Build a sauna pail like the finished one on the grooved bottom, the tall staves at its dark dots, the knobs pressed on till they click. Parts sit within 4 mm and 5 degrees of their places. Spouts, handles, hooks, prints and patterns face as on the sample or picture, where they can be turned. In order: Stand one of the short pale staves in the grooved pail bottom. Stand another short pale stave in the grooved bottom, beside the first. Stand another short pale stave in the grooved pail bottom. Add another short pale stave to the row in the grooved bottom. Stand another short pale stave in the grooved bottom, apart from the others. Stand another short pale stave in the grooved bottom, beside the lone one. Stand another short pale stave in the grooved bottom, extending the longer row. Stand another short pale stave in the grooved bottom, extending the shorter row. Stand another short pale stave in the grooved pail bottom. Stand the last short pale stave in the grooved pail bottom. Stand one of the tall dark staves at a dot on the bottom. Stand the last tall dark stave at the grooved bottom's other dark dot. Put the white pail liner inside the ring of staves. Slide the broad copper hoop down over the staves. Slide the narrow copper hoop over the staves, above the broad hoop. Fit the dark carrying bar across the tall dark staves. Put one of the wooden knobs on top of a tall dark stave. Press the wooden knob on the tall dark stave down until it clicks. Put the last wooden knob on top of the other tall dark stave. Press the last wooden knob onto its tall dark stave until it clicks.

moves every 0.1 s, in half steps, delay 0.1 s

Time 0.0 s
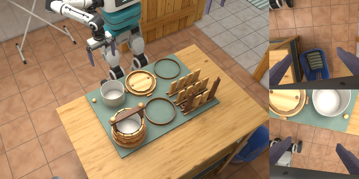C554 R446767499500600500417500444128e384699542 L629767612500600500583500556128e583694671

hold
B500500496
B500500487
B500500474
R498500499 L499500497 B500500462
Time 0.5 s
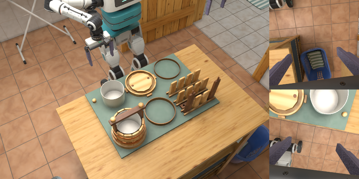C554 R442766500500600500416500446128e382699543 L628767607500600500584500554128e584694669

B500500451
R497500501 L499498497 B500500442
R497500501 B500500434
L498500499 B500500429
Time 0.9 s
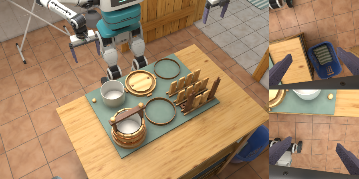C554 R423766504500600500409500458128e368699556 L622767585500600500591500542128e586694651

R498500499 B500500427
B500500427
L500500500 B500500429
B500500433
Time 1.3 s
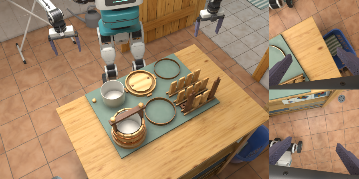C554 R388766518500600500402500483128e351700579 L602767547500600500598500517128e585694623

B500500439
B500500448
L502500501 B500500458
R503500499 B500500470
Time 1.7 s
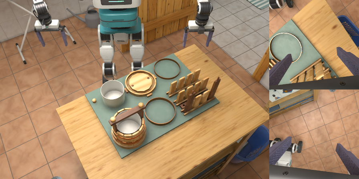C554 R367767534500600500400500501128e341700602 L582767523500600500600500500128e578694600

L502500501 B500500482
R503500499 L504500501 B501500494
R503500499 B509500500
B521500501
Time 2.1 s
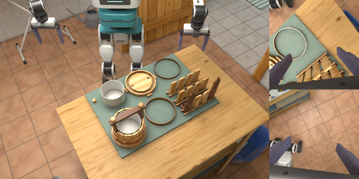C554 R363766538500600500400500505128e339699609 L577766518500600500600500495128e576694592

B534500500
B545500499
B553500499
B558500499
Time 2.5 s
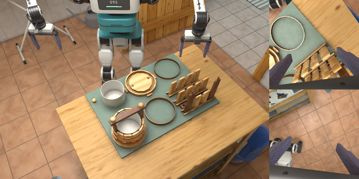C554 R362766521500600500400500505128e338699595 L576766501500600500600500495128e575694579

B561500499
B561500500
B557500500
B551500499
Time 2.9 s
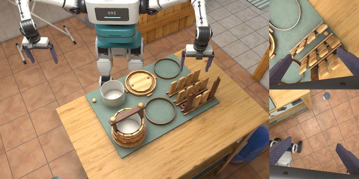C554 R360767494500600500400500505128e337699569 L575767473500600500600500495128e574694552

B543500499
B532500500
B520500500
L501498504 B508500501
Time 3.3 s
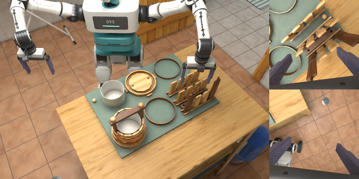C554 R359767476500600500400500505128e336699549 L573767455500600500600500495128e573694532

B500500510
B498500523
L503500503 B499500529
R503500497 B501500523
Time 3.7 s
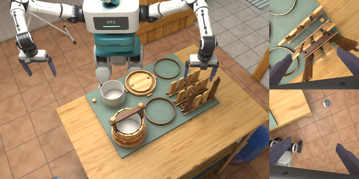C554 R364766472500600500400500501128e337699543 L579766461500600500600500499128e574694534

R498500499 L499500497
hold
hold
R502500501
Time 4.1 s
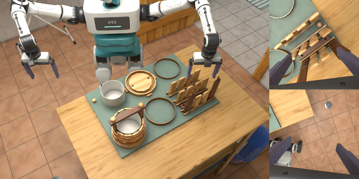C554 R367767469500600500400500498128e338699538 L582767464500600500600500502128e576695539

hold
hold
hold
hold
R500492500e500492500 L500492500e500492500
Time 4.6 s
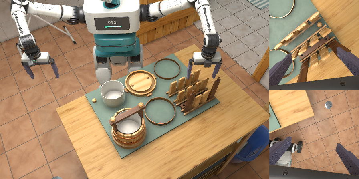C554 R367767469500600500400500498128e338699538 L582767464500600500600500502128e576694539

R500478500e500478500 L500478500e500478500
R500468500e500468500 L500468500e500468500
R500468500e500468500 L500468500e500468500
R500480500e500478500 L500480500e500478500
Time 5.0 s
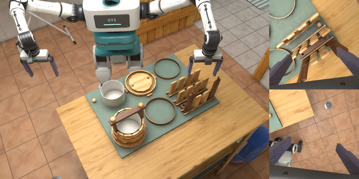C554 R367761469500600500400500498128e338695538 L582761464500600500600500502128e576690539

hold
L500500500
hold
R500498500
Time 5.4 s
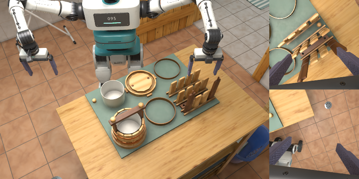C554 R367760469500600500400500498128e338692538 L582760464500600500600500502128e576687539

hold
hold
L502498501
L506496502498498499500
L510494501496496499500
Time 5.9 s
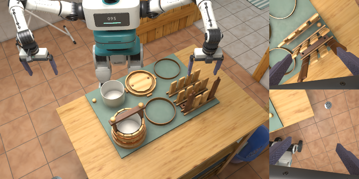C554 R367759469500600500400500498128e338692538 L582759464500600500600500502128e576687539

L512494502496496501500
L516492504496494501500
L519488505494494500500
L521486506492492499500
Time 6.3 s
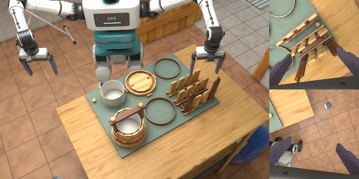C554 R367759469500600500400500498128e338692538 L585758464500600497600500506128e577688541

L525486507489490500500
L527486508489490500500e512498532
L528486510489490500500e512498532
L528486510489488502500e515504535
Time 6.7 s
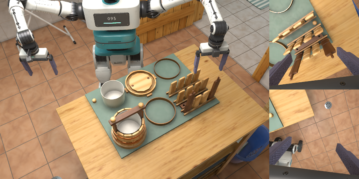C554 R367759469500600500400500498128e338692538 L591755466501599489599501512128e580688548

L529486508487488502500e516510538
L529488508486488503500e517512540
L528488510484488503500
L524490509483488505500
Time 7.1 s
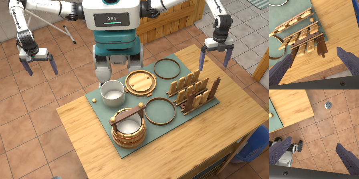C554 R367760469500600500400500498128e338692538 L596752468500598480598504520128e584690556

L521492506483488507500
L520494503483488507500
L517496500483488507500
L510496495482488508500
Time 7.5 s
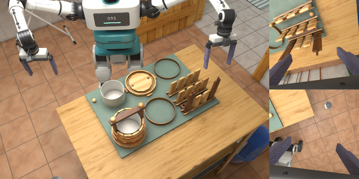C554 R367760469500600500400500498128e338692538 L602750469499594466595512529128e589695566

L503496491480490510500
L497496486479492512500
L490496480479494512500e516546521
L482492472479496512500e514548514
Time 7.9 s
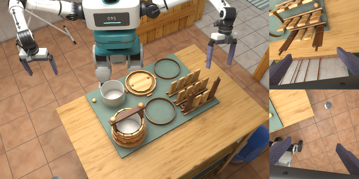C554 R367759469500600500400500498128e338692538 L603749467495587451591524534128e592704573

L474488467476498513500e514552509
L465484462476498513500e513556505
L454478458476502513500e511552493
L445470453476504513500e508550488
